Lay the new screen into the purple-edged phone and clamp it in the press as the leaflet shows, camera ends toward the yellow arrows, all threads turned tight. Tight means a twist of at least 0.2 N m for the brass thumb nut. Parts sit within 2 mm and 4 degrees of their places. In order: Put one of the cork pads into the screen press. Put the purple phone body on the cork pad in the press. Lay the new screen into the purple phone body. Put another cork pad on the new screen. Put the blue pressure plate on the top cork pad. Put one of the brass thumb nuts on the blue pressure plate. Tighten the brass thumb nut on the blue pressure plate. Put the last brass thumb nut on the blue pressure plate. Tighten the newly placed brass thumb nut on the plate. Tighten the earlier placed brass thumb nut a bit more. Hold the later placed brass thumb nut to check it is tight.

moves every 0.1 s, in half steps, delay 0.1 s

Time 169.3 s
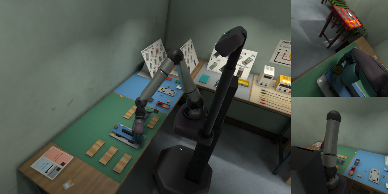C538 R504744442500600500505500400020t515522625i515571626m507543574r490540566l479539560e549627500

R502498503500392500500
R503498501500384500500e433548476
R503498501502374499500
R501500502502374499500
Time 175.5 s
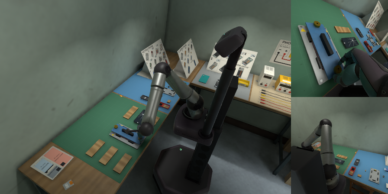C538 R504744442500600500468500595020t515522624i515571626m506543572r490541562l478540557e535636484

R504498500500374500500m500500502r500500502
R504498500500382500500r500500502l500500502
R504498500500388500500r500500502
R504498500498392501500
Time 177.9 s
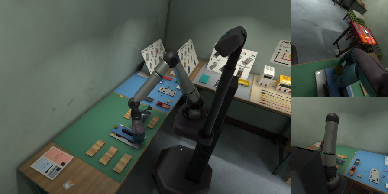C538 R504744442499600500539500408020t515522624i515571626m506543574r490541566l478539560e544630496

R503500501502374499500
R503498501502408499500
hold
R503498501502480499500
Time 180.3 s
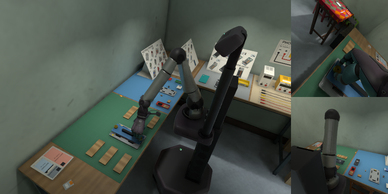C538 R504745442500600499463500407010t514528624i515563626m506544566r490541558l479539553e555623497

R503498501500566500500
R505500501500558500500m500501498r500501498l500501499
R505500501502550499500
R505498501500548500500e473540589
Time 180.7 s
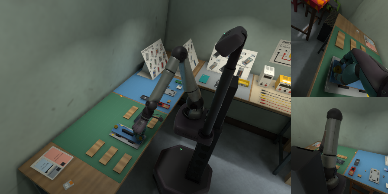C538 R504745442500600499432500427010t513528624i515563626m507544564r490542556l478541551e558623502

R504496500500554500500e472538567
R503496501501564502500
R503496501501586502500t505517495i503482494r499501500l500501500
R503498498501606502500
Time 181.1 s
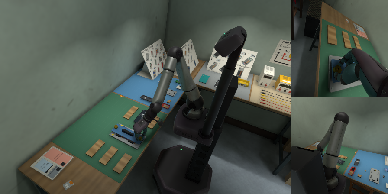C538 R504745442501600500409501459010t514529624i515563626m507545563r490543556l478541551e552628512

R503498498500618500500e446512432
R503498498500618500500
R503498498500616500500
R503496498503616501500
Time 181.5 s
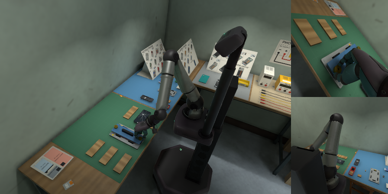C538 R504745443501600499403501523010t515529624i515563626m507545563r489543556l478542551e544631501

R503496498503618501500
R503498498502622499500
R503498498502630499500
R503498498502636499500
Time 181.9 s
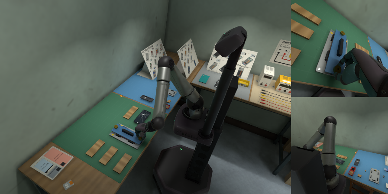C538 R504745443500600499433501574010t515529624i515563626m507545563r489543556l478542551e538634492

R502498496502640499500
R501498497502642499500
R501498497502644499500
R501498497502636499500
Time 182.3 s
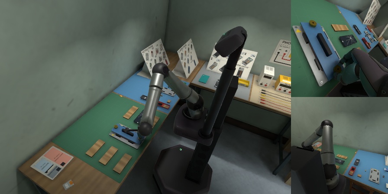C538 R504745443500600499506501600010t515529624i515563626m507545563r489543556l478542551e530642483

R501496497500598500500
R500496500500554500500
hold
hold
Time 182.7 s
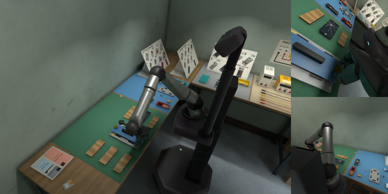C538 R504745442500600500555500584010t515529624i515563626m507545563r489543556l478542551e526646483

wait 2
Rt502509498i501491498
Rt501500500i500499500
R502498499498498501500t500498500i500502500
R502498499498490501500t500496500i500504500
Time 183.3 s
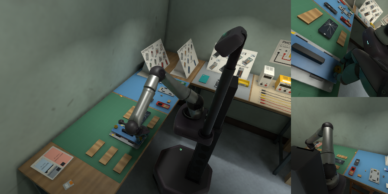C538 R504744442500600500555500583013t514528625i515566626m507545563r489543556l478542551e526646483

R503498501500452500500t500493500i500507499m500500502r500499502l500499501
R503498501500408500500t500495500m500499505r500500504l501498505
R503498501500376500500t501498500i500503500m500500506r500499505l501499503
R503498501501362502500m500500506r500499503l501499505
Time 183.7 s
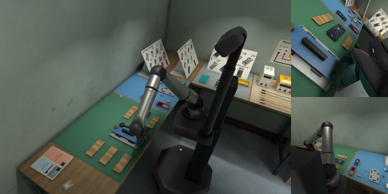C538 R504745442500600499518501598021t514522624i515572626m507544568r490542560l478540555e528644483

R503498501501358502500i500499500m500500506r501497504l501499504
R503498501501356502500m500500502
R503498501501360502500m500500502r500499503l500500502e547456556
R504498500501366502500m500500502r500500502l500500501
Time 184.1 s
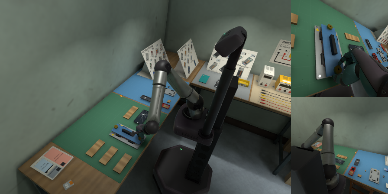C538 R504744442500600500441501581020t515522625i515571626m507544572r490540564l479539559e535636488

R504498500498374501500
R504498500498380501500r500501501
R505498501498384501500
R505498501498384501500r500500501e555482583
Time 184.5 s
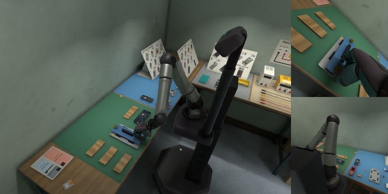C538 R504744442501600500405501531020t515522625i515571626m507544574r490540565l479539559e542632497

R504498502498378501500
R504498502498376501500
R504498502498392501500
R504498502498414501500
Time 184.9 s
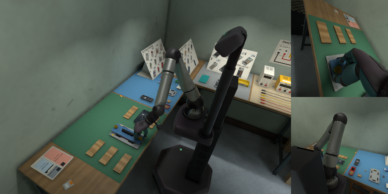C538 R504745442501600501410501457020t515522625i515571626m507544574r490540566l479539559e552629512

R501496502497440502500
R501498502498458501500
R502502503497470499500e521472444
R500498500498476501500e529462414
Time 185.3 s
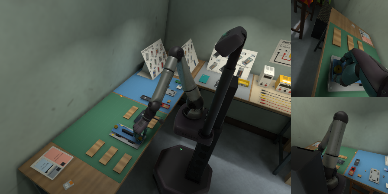C538 R504745442500600500426501433020t515522625i515571626m507544574r490540566l479539559e555627512

R500496500498480501500
R500494500498482501500
R498496501498482501500
R501496502500482500500
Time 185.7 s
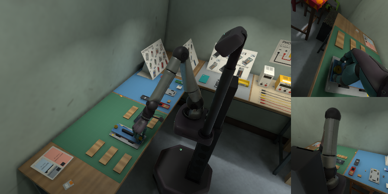C538 R504744442500600499435500424020t515522625i515571626m507544574r490540566l479539559e560621497

R501498502500482500500
R503498501500480500500
R503500501500470500500
R503500501500456500500
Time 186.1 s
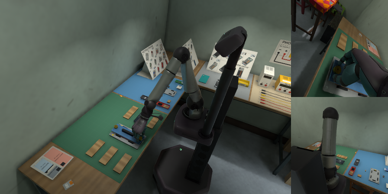C538 R504744442500600499445500416020t515522625i515571626m507544574r490540566l479539559e559621495

R503500501500442500500
R503500501500430500500e467516491
R502498503500418500500
R502498503500410500500
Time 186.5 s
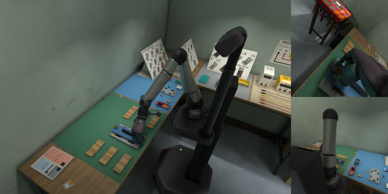C538 R504744442500600499479499402020t515522625i515571626m507544574r490540566l479539559e554623494

R503500505500400500500
R502500503500394500500
R502500503500382500500
R503498501500374500500e428550472
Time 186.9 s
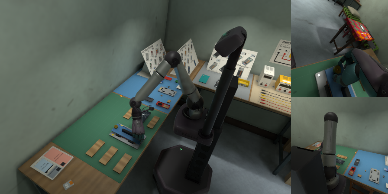C538 R504744442500600499538499408020t515522625i515571626m507544574r490540566l479539559e545629494

R503498501500366500500
R503498501502368499500
R501500502502404499500
R501498502502446499500
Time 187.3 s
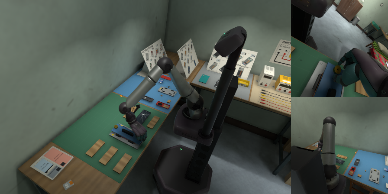C538 R504744442500600499589500455020t515522625i515571626m507544574r490540566l479539559e535637488

hold
hold
hold
R502500499
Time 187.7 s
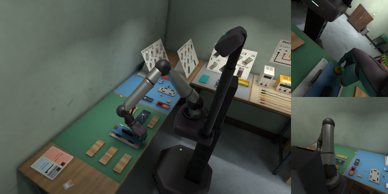C538 R504744442501600500593499464020t515522625i515571626m507544574r490540566l479539559e534638487

Rt500505500i500494500
R502500499499502503500
Rt500505500i500494500
R503500501499504503500t500505500i501494500
